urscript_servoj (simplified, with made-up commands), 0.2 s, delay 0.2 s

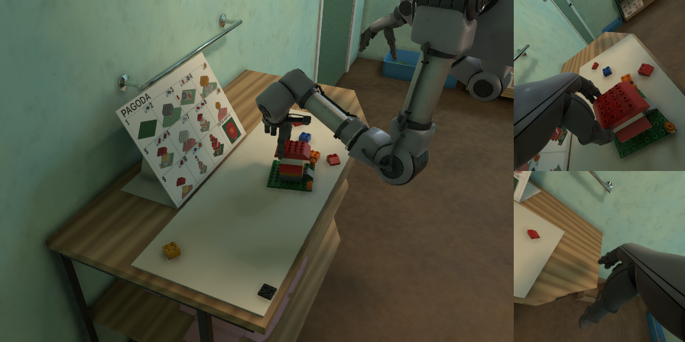R joints -6 6 135 0 -91 0, 401 -303 993, 1 -10 -100, 100 1 1, 96, tips 15 -12 123, 26 105 124, 5 106 125, -16 106 122, -40 102 103. L joints -3 6 114 37 -88 -53, 407 206 868, 2 0 -100, -50 87 0, 63, tips 15 -9 124, 24 -87 125, 5 -87 125, -12 -43 55, -28 -40 51. Torso joints 534. Base. Camera -239 1089 1583, 52 -62 -59, -77 -64 0
right: servoj([-0.1043, 0.1015, 2.3519, 0.0021, -1.5936, 0.0026])
right: rq_move(0)
right: set_thumb([0.015, -0.012, 0.123])
right: set_index([0.026, 0.105, 0.124])
right: set_middle([0.005, 0.106, 0.125])
right: set_ring([-0.016, 0.106, 0.122])
right: set_little([-0.040, 0.102, 0.103])
left: servoj([-0.0537, 0.1072, 1.9829, 0.6419, -1.5328, -0.9225])
left: rq_move(87)
left: set_thumb([0.015, -0.009, 0.124])
left: set_index([0.024, -0.087, 0.125])
left: set_middle([0.005, -0.087, 0.125])
left: set_ring([-0.012, -0.043, 0.055])
left: set_little([-0.028, -0.040, 0.051])
set_torso([0.534])
set_base([0.000, 0.000, 0.0000])

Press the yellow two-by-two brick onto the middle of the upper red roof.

left: servoj([-0.0392, 0.1176, 2.0528, 0.6513, -1.5973, -0.8695])
left: rq_move(37)
left: set_thumb([0.015, 0.002, 0.124])
left: set_index([0.025, -0.096, 0.125])
left: set_middle([0.005, -0.096, 0.125])
left: set_ring([-0.012, -0.041, 0.063])
left: set_little([-0.027, -0.038, 0.058])
